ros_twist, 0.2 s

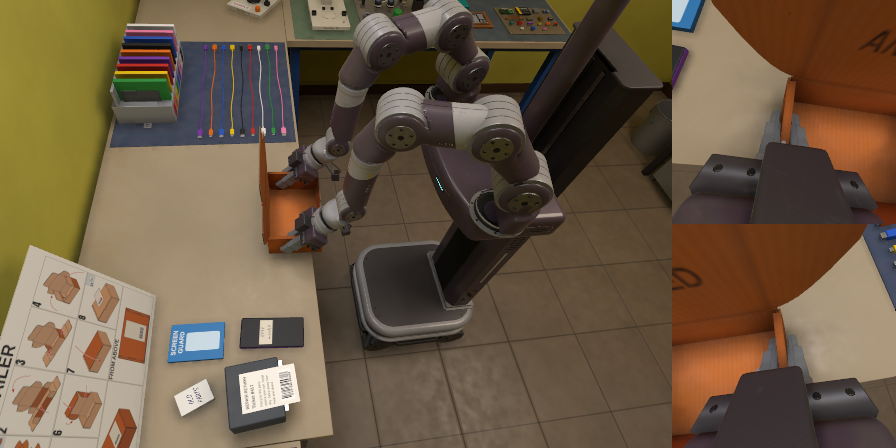R 522 -113 796, 66 -6 -75, -4 -100 5, 14. L 523 103 797, 67 -1 -75, -6 -100 -4, 14. Base. Camera 560 641 1709, -16 -54 -83, -99 14 10

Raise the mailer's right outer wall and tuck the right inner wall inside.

right_twist: {linear: {x: 0.073, y: 0.000, z: 0.008}, angular: {x: 0.01, y: 0.01, z: 0.08}}
right_gripper: {position: 0.000}
left_twist: {linear: {x: 0.063, y: 0.002, z: 0.007}, angular: {x: -0.02, y: 0.03, z: 0.08}}
left_gripper: {position: 0.000}
cmd_vel: {linear: {x: 0.000, y: 0.000}, angular: {z: 0.00}}
